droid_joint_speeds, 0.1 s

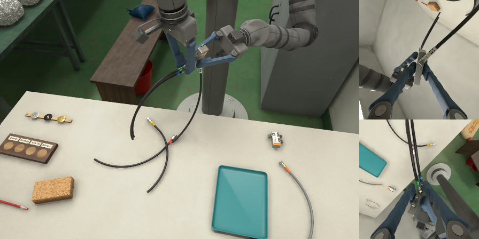R joints 90 5 -60 39 134 -145 -48, 664 -78 278, -13 11 -98, -65 -76 0, 22. L joints 31 19 -41 109 16 -25 56, 637 -45 284, 75 -64 13, 63 65 -42, 16. Camera 1228 13 753, -61 -13 -78, -16 99 -4

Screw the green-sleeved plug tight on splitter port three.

[0.00, 0.00, 0.00, 0.00, 0.00, 0.00, 0.00, 1.00, 0.00, 0.00, 0.00, 0.00, 0.00, 0.00, 0.00, 1.00]
